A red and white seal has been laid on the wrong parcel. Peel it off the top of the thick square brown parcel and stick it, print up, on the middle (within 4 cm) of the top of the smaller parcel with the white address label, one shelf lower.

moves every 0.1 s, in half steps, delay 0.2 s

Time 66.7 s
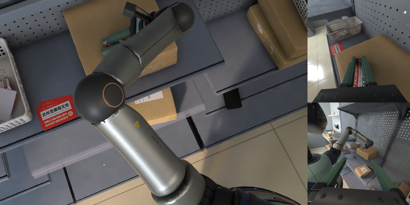C572 R604642283408521534534501594080e680697254 L464695354420560502502500600018e475634297

hold
L500500500
hold
L502500500
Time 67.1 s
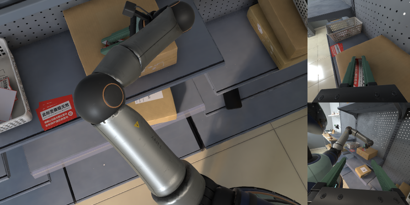C572 R604642282408521534534501594080e680697254 L464695354420560502502500600018e475634297

L506494499
L513488499
L518482500
L522478501
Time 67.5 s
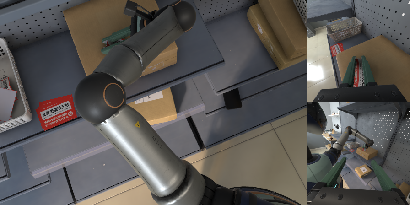C572 R604642283408521534534501594080e680697254 L465693353420560502502500600018e475633297

L524470501
L525464499
L525458499
L523456499
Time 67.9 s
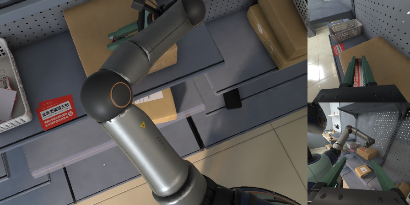C572 R604642283408521534534501594080e680697254 L470688354420560502503500600018e478631297

L515470499
hold
hold
hold
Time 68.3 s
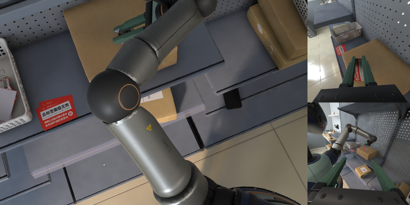C572 R604642282408521534534501594080e680697254 L474680353420560502503500600018e482628295

L508500500500508500500
L516500500500516498500
L525500499501526496500
L531502499501532496500
